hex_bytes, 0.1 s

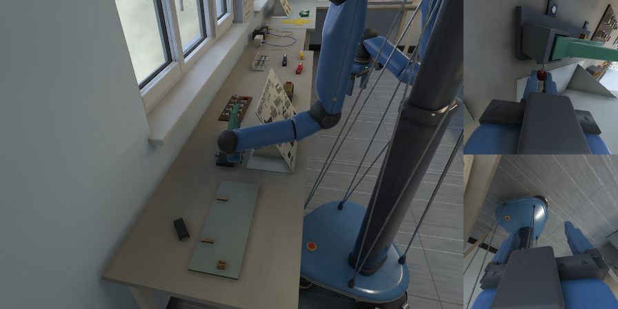R 529 582 1198, 0 100 0, 81 0 59, 94. L -6 707 915, 17 74 65, 17 -67 72, 16. Base. Camera 1501, -4 61 79, 100 6 0

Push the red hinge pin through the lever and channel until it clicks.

8008008008008008000008357FF7FE800800800ED9800800800
